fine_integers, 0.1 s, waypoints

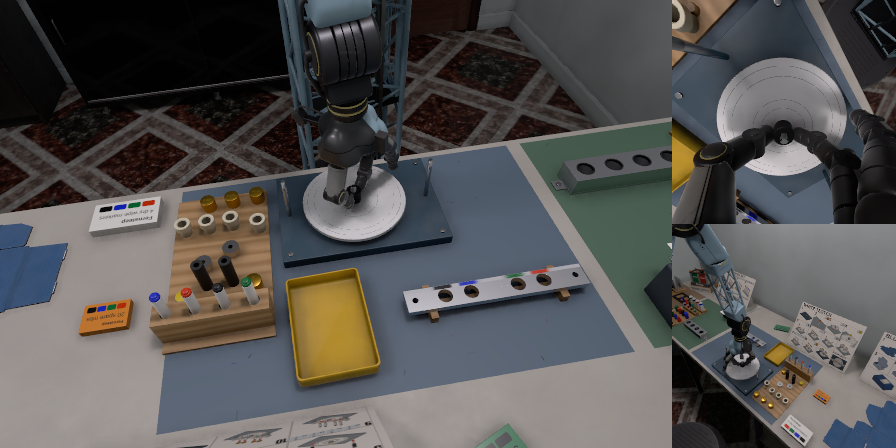R 494 -205 58, -3 4 -100, -63 78 5, 21, tips 0 -24 175, 30 94 176, 0 20 177, -30 94 176. Base. Camera 1010 -391 620, -62 18 -77, 34 94 -6
49417,-20535,5789,10377,-29510,-720,2098,0,-2389,17482,3034,9432,17586,0,2039,17714,-3034,9431,17587,0,0,0

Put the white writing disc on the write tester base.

49366,-20496,5885,10401,-29551,-622,2636,0,-2703,17486,3034,9632,17486,0,2365,17765,-3034,9631,17487,35,0,0
